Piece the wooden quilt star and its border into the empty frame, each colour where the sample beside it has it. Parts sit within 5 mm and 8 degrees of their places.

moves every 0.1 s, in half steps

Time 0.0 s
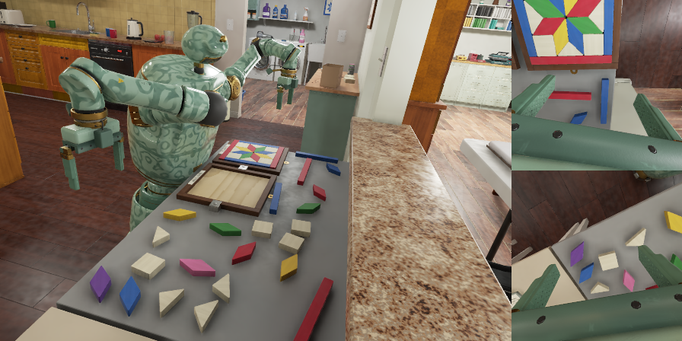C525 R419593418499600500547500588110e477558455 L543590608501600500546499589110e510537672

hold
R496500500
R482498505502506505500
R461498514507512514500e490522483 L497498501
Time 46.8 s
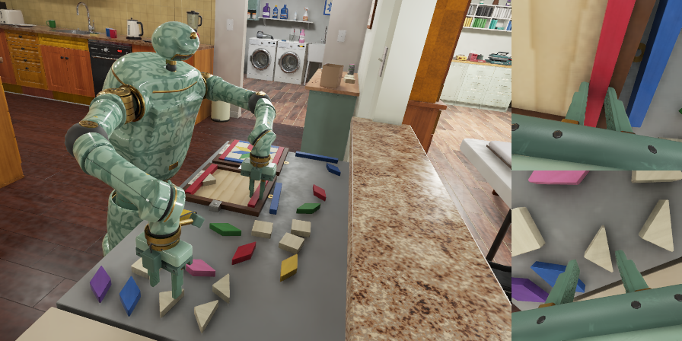C525 R466639381500600499588500453051e410575427 L517644496502600501596498473023e513580567

hold
R499510502 L500498500500500500510
R499522502 L500498500500500500506
R499526502
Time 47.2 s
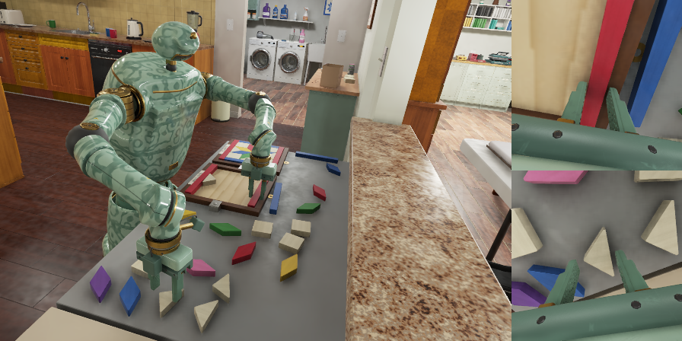C525 R466642381500600499588500453051e410576427 L517643496502600501596499474029e513580567

R500524500
R499516502 L499490502
R499506502500500500460 L501478503
R499500502500500500460 L506454507
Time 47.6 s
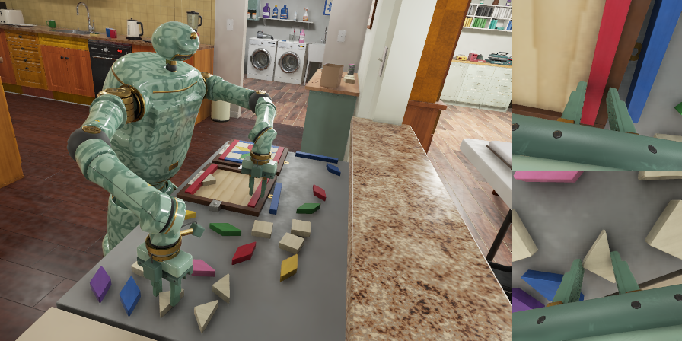C525 R466646381500600499588500453038e411578428 L517640496502600501596498474029e513578567

R500500500500500500461 L515440515
L534448532
L551466549
L566484564
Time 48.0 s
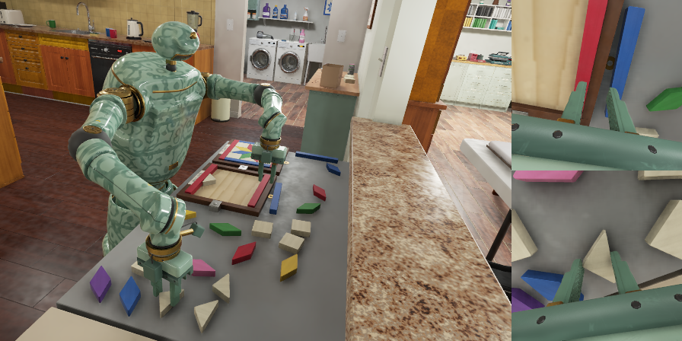C525 R467646381500600499588500453038e411578428 L526630504502600501596498473029e518572574

R499498502 L575494572
R499490502 L580498577
R499478502 L580500577499500502500e525500568
R499452502 L582500577
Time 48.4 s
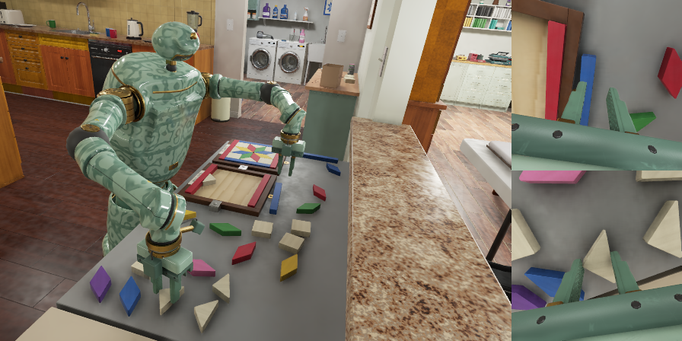C525 R467642382500600499588500453038e411577427 L544630521500600500596500474029e525573589

R500430504 L579498574
R504430517 L573498572
R509444534 L566500564
R520466559500496500500 L548500545
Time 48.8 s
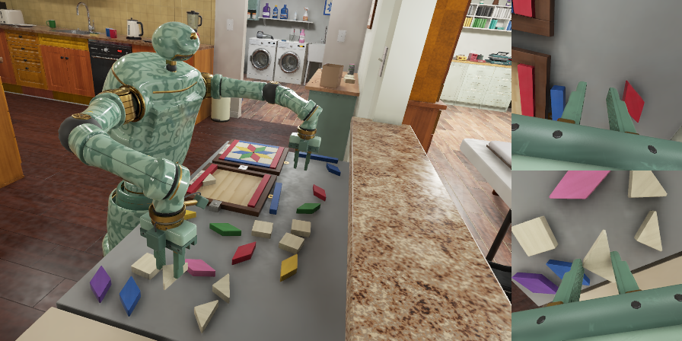C525 R468629387500600499589499454038e407571427 L559630536500600500596500474029e528574600

R529486583502494501500 L531498529
R534498602502494501500 L515498515
R536500612502494501500
R538498617503494499500
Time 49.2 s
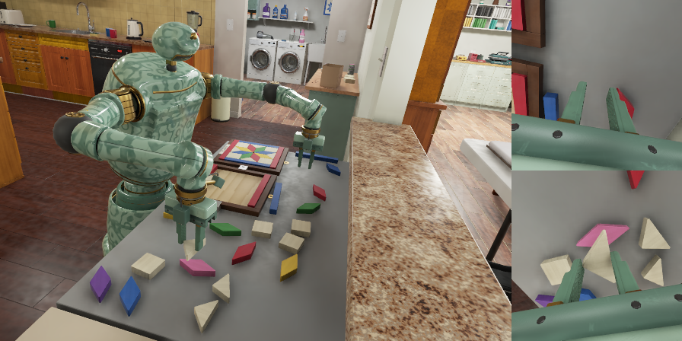C525 R476628409500600499591500458038e405570427 L562630538500600500596500474029e528575602

R538498617503494499500
R539500620502494501500
R538500617502494501500
R539500615501494498500
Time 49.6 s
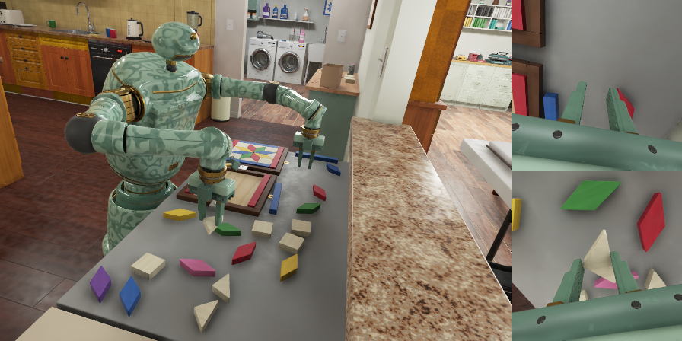C525 R484628435500600499593500462038e411570428 L562630538500600500596500474029e528575602

R539500615501494498500
R540500618502494501500
R540500618502494501500e571496522
R539498615501492498500e571496527
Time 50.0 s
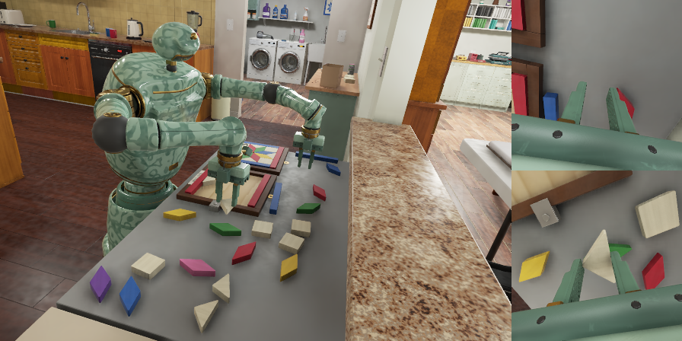C525 R493628461500600499594500467038e424570431 L562630538500600500596500474029e528575602

R538498617501492498500e578496536
R537500619502494501500e580504542
R539498615502494501500e581506549
R539500615501494498500
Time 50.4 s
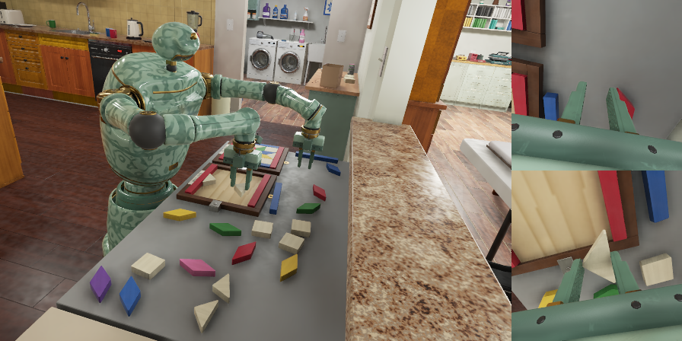C525 R502628487499600500596500471038e442570440 L562630538500600500596500474029e528575602

R537502615501494498500
R534512607
R532526595501496498500
R525536568
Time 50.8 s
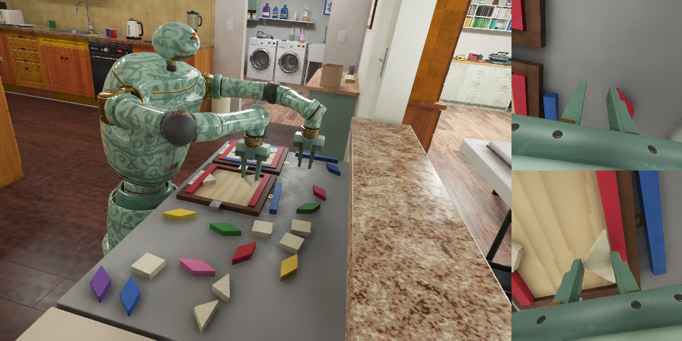C525 R509632509500600500597500475038e458572454 L562630538500600500596500474029e528575602

R515540541
R506532520
R501516507
hold
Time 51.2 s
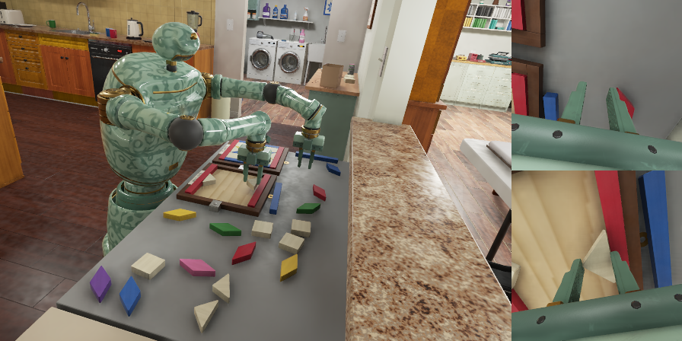C525 R510638513501600500597500475038e461577459 L562630538500600500596500474029e528575602

R498500499
hold
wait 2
R497502501
R497504501500498500500
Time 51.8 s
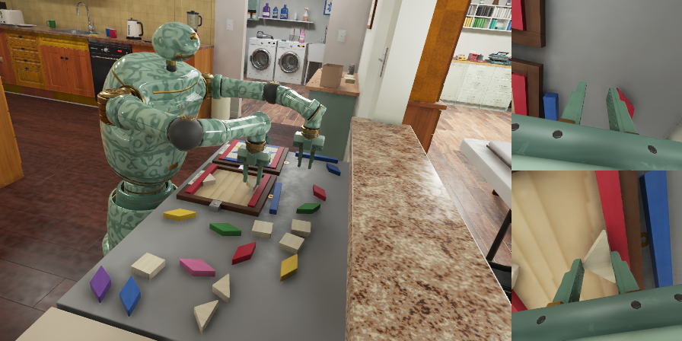C525 R510639513501600500597500475038e461577459 L562630538500600500596500474029e528575602

R500506500
R500508500
R500510500
R500510500
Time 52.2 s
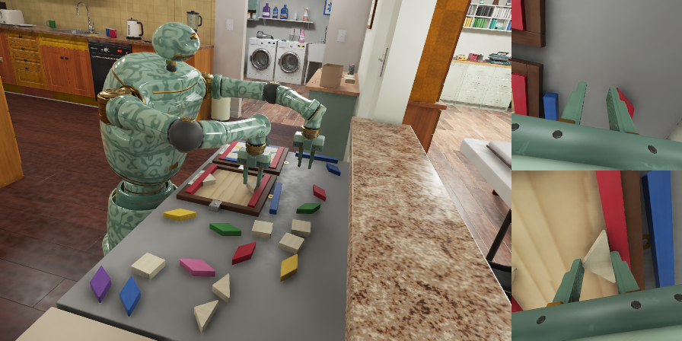C525 R511641513500600500597500476038e461578459 L562630538500600500596500474029e528575602

R502508501
R502508501
R500506500
hold
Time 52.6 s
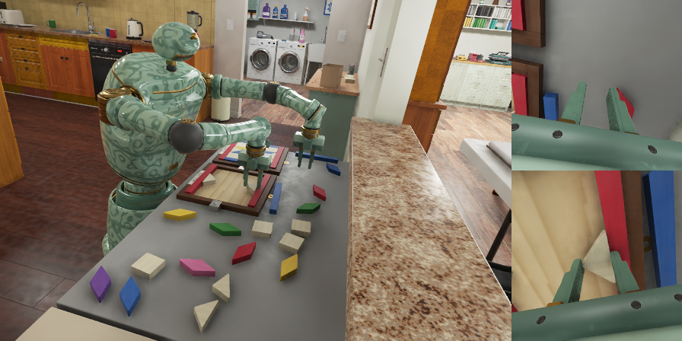C525 R511642513501600500597500476038e462579459 L562630538500600500596500474029e528575602

hold
R500500500500500500510
R500500500500500500506
hold
hold
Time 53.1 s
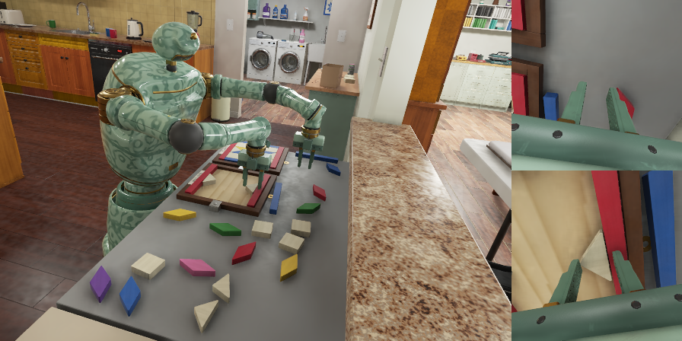C525 R511642513501600500597499476044e461579459 L562630538500600500596500474029e528575602

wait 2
R498498499
R498490499
R497476497 L498498499500500500504
R492456488 L495498496
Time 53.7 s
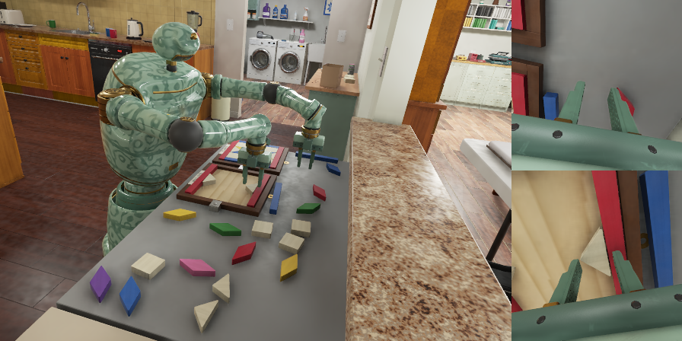C525 R511639512501600500597500476044e461578459 L562630538500600500596500474033e528575602

R482448472500502500500 L489498486
R468460449500504500500 L474498465500498500500
R456476426500504500525 L460498441500496500500
R444488408500504500500 L446498419501494498500
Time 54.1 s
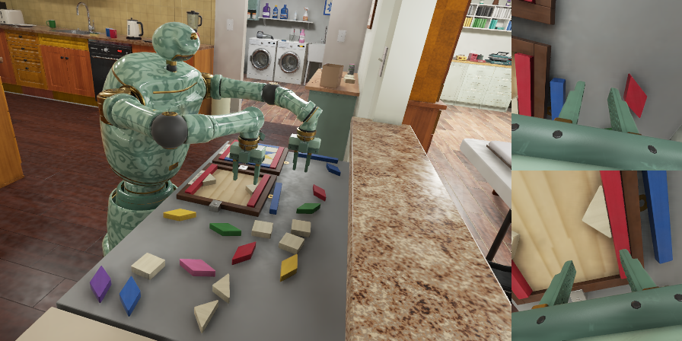C525 R505632501501600500596499473062e453572449 L557630530500600500597500475033e527575596

R440496399499504502500 L436498406501492498500
R437500396499504502500 L431498400501492498500
R435500395499506502500 L431502400501492498500
R437498396 L437512409500494500500e455502414
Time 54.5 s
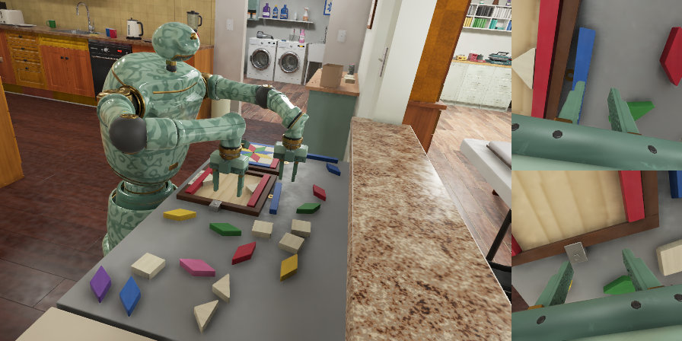C525 R489631476501600500595499469069e432571435 L541631506501600501598499482033e520574577

R439498395500504500500 L445522421498496499500
R438500396500506500500 L461528444
R437500396499506502500 L478530466
R438500398497504501500 L489522484
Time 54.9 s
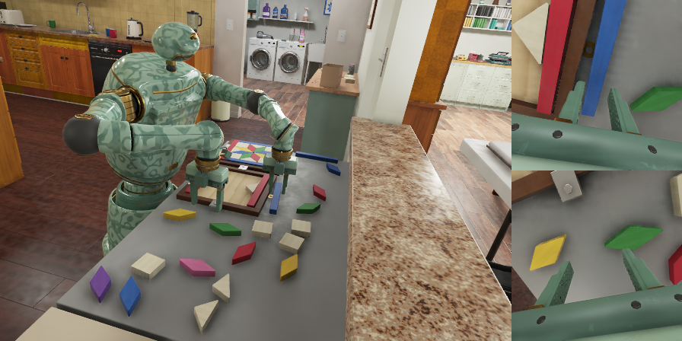C525 R478631455501600500594499466069e410571427 L534636496502600501599498483033e511577564

R437500396497504501500 L495512496500498500500
R438498396499506502500
R438500396499506502500
R437500396500504500500
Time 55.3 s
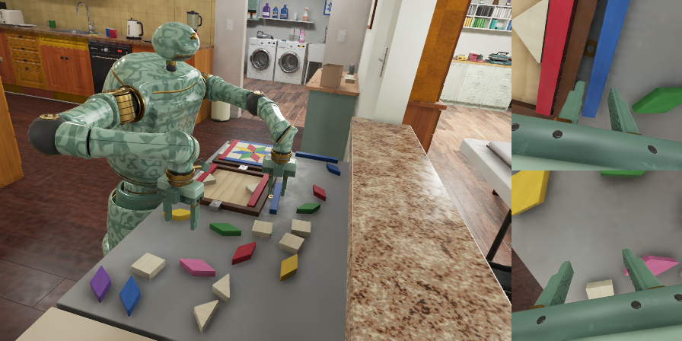C525 R462631429500600500593500463069e391573427 L533638495502600501599498484033e511578563

R438502396498504499500
R443510405497504501500
R454520421
R466526443497502501500
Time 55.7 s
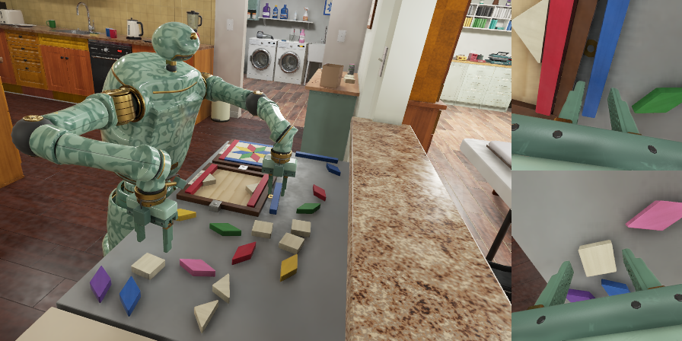C525 R451635410500600500592500460069e381575428 L533638495502600501599498484033e511578563

R479528464
R489520484
R497510497500500500500
R500502500
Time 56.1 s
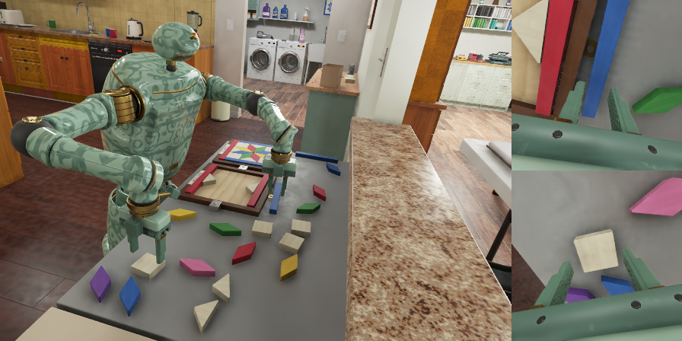C525 R449639406500600499592500460069e379576429 L533638495502600501599498484033e511578563

hold
hold
L500512500
L500524500
L498528499
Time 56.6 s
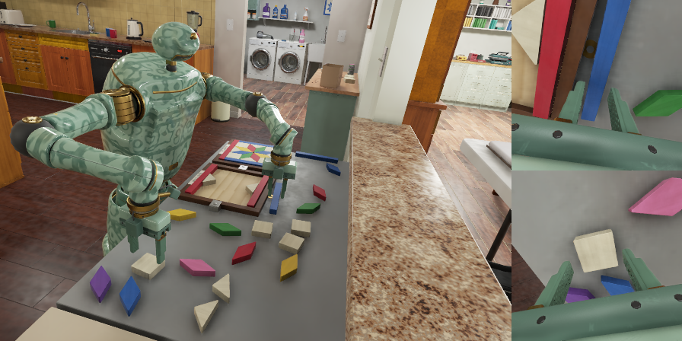C525 R449638406500600499592500460069e379576428 L534641495502600501599499484033e510580563

L498526499
L499518502
L499508502498500499467
hold
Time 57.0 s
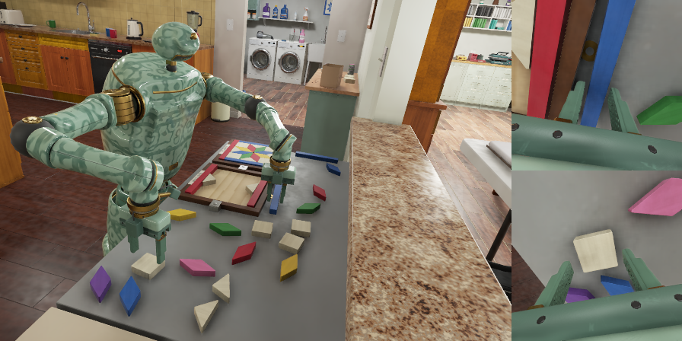C525 R449638406500600499592500460069e379576428 L533645495502600501599498484033e510583563

L500500500500500500500
hold
L499498502
L499490502
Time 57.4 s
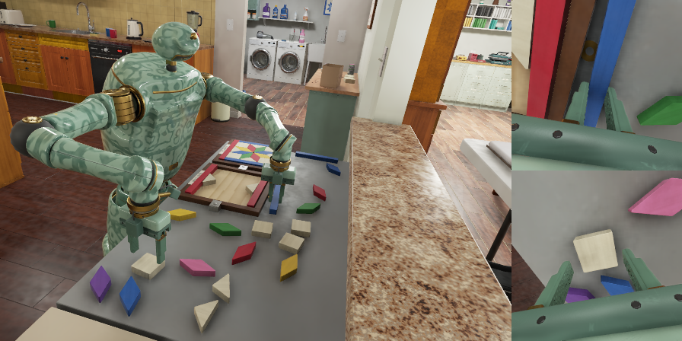C525 R449638406500600499592500460069e379576428 L533645495502600501599498484023e510583563

L499476502
L497452501500502500500
L496436500500504500500
L485442500502514501500
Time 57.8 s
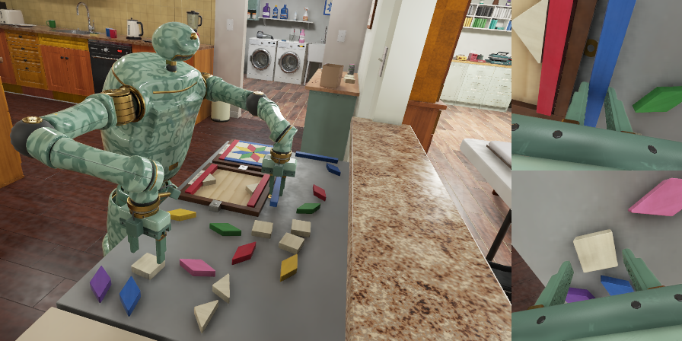C525 R449638406500600499592500460069e379576428 L533636495502600501598498482023e511578564

L468460499502530501500e502472505
L446478498500550500500
L426492498501568498500
L416498498503580499500
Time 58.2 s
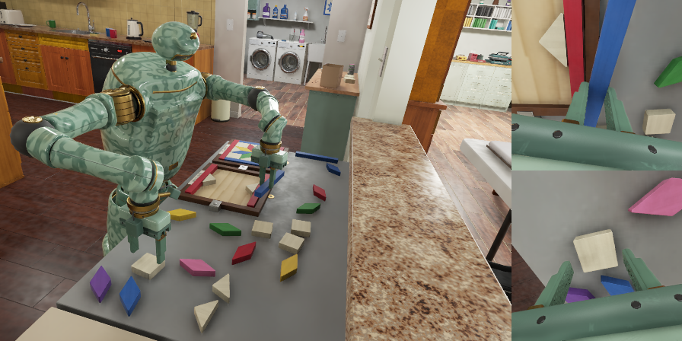C525 R449638406500600499592500460069e379575428 L522631494503600501585498448023e512574566

L409498497503586499500
L405498498503590499500
L405498498503590499500
L408498496501586498500
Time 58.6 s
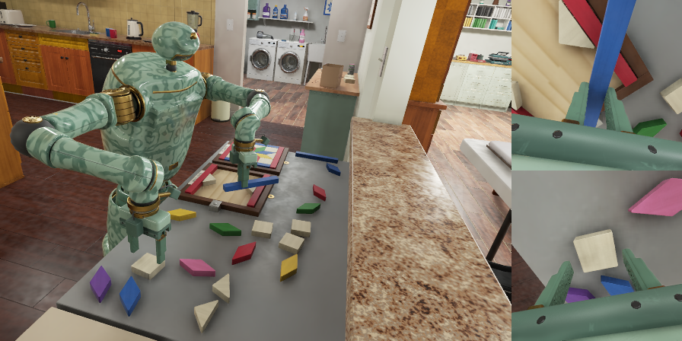C525 R449638406500600499592500460069e380575428 L502631493505600502533500406023e511577564

L410500495501580498500
L415506495501570498500
L425514496500552500500
L446520498500532500500
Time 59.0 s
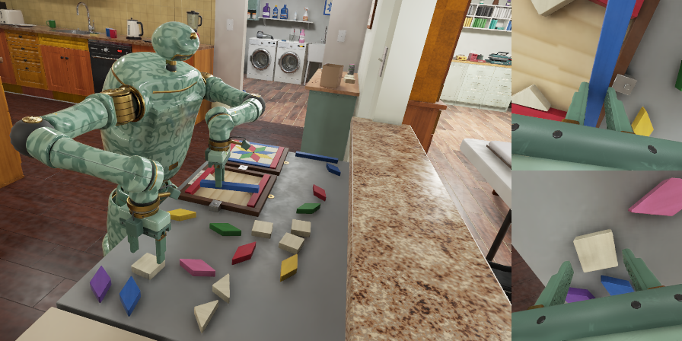C525 R449638406500600499592500460069e379575428 L483633492506600500481501402023e507581559

L463522499498516499500
L482518501
L493510501
hold
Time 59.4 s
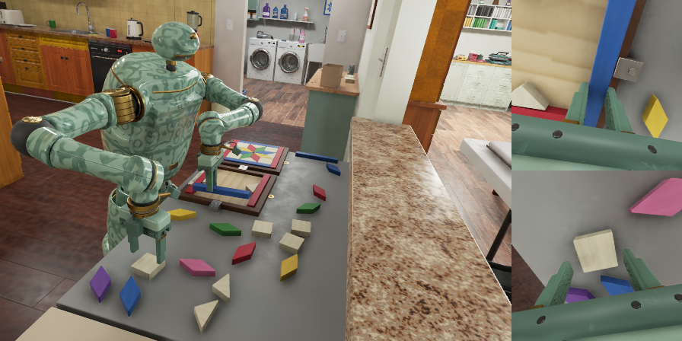C525 R449638406500600499592500460069e379575428 L478637492507600499473501404023e505584558

hold
hold
L500502500
L499506502
L497510501
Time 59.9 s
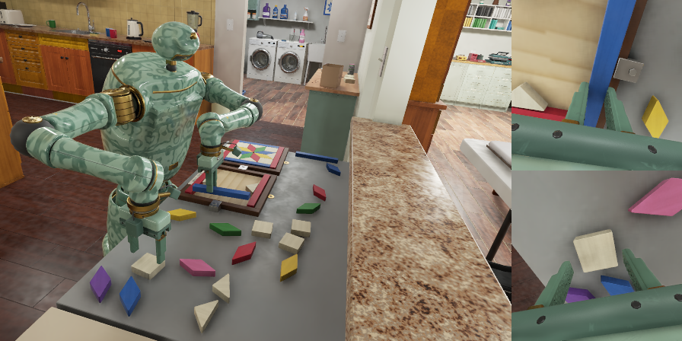C525 R449638406500600499592500460069e379575428 L478638492506600499474501404023e505585558

L499510502
L499508502502500501500
L495506502
L490502502
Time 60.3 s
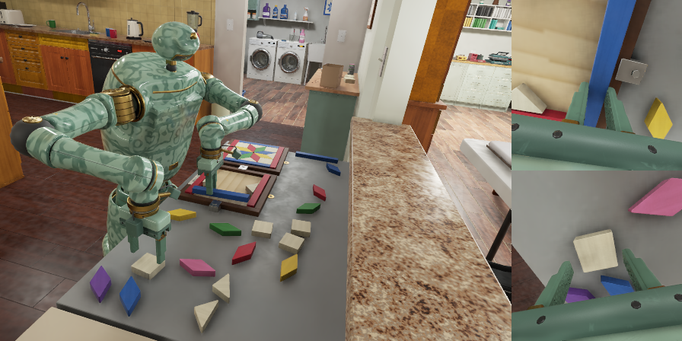C525 R449638406500600499592500460069e379575428 L478640492506600500474501404023e505586558

L490500502499500502500
L495502502500500504500
L495506502501500507500
L496508500
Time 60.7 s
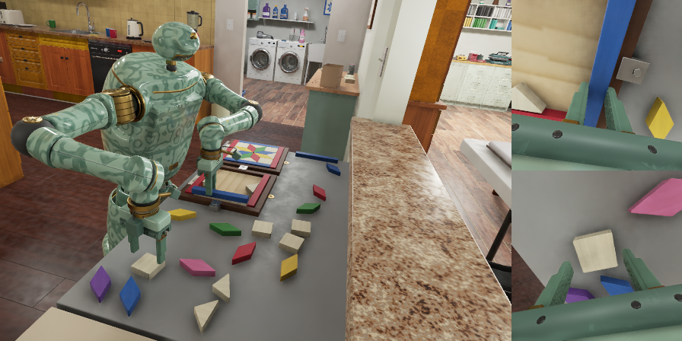C525 R449638406500600499592500460069e380575428 L478641492504600500474501403023e505587558

L496510500500500504500
L496510498
L496510498
L496508498
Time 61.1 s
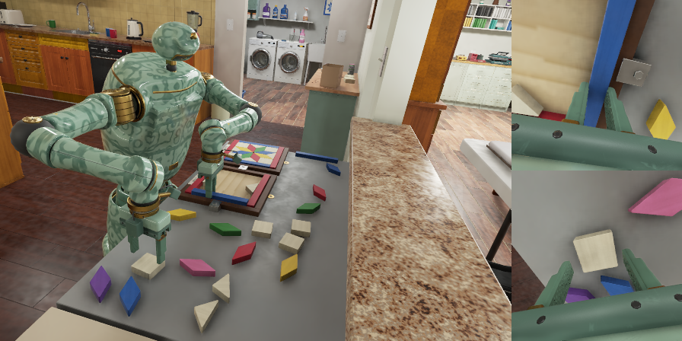C525 R449638406500600499592500460069e379575428 L478643492502600500474501404023e504589558

L498506499
L498504499
L498502499500500500500
hold
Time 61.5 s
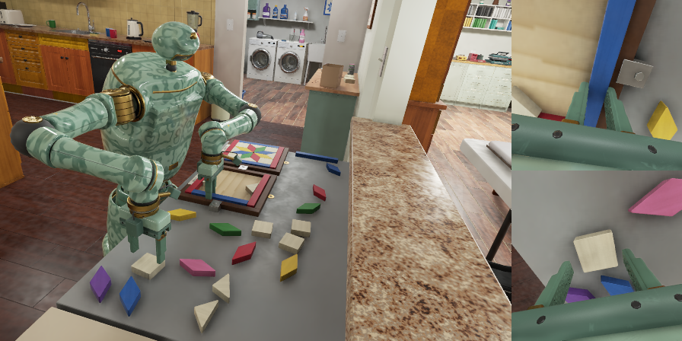C525 R449638406500600499592500460069e379575428 L478644492502600501474501404023e504590558

hold
L500498500
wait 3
R500512500 L500500500500500500510
R500524500 L500500500500500500506
R499528502
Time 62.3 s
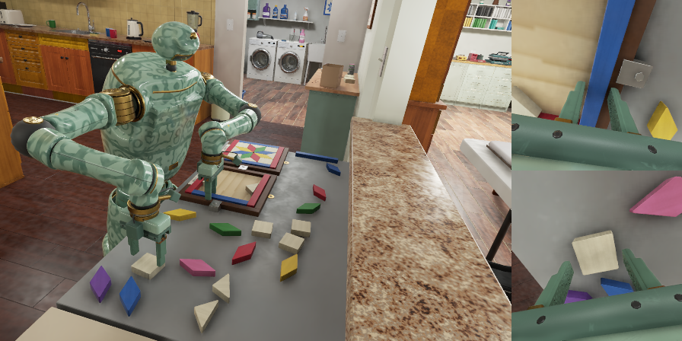C525 R449641406500600499592500460069e380576428 L478644492502600501474501404029e504590558

R499526502 L497498501
R500516500 L498490499
R498506499500500500460 L500478500
R497502501500500500460 L504456506
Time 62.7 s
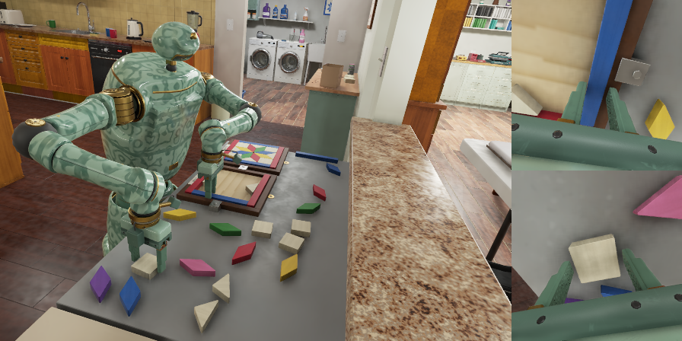C525 R449645406500600500592500460064e381577428 L477642491502600501474501404029e504588558

R499500502501500498460 L512442516
R499500502500500500490 L529450534
R500500500500500500490 L548470554500500500507
R500500500500500500490 L567486575
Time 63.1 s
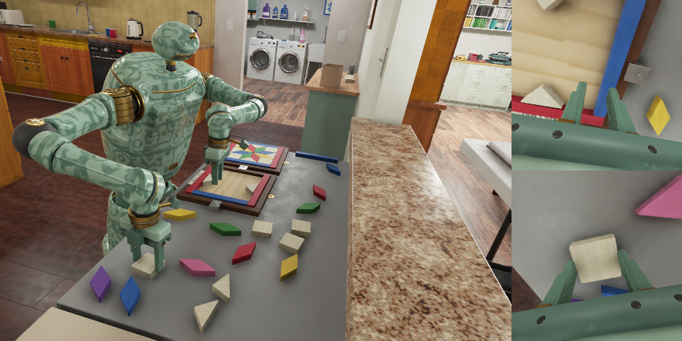C525 R449645406500600500592500460057e381577428 L484632499502600500474500404034e512581565

R499498502 L577496588
R499490502 L583500595
R499478502 L584502596
R501452503 L585500599
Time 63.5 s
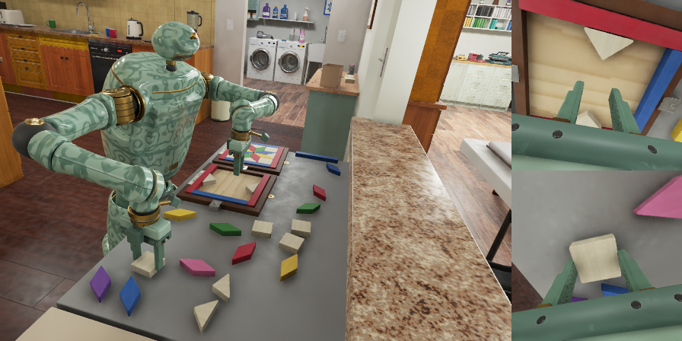C525 R449643407500600500592500460057e380576428 L502631519502600500474500404036e524582587

R501432507 L584500598e525512607
R506434520 L585502599e516514608
R514448539500498500500 L586502597e509512604
R523472567500496500500 L584502596
